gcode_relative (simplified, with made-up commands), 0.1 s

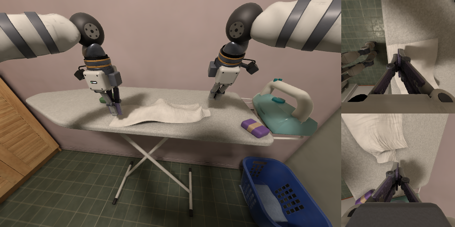R 563 -135 957, 38 -3 -93, 92 -6 38, 0. L 474 227 928, 0 0 -100, 100 -7 0, 0. Camera 152 6 1154, 82 6 -57, 7 -100 0

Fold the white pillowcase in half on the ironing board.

T1 G91 G1 X0.0 Y0.1 Z-3.8 A0.0 B0.0 C0.0 S40.0
T2 G91 G1 X-0.1 Y0.0 Z-3.2 A0.0 B0.0 C0.0 S0.2
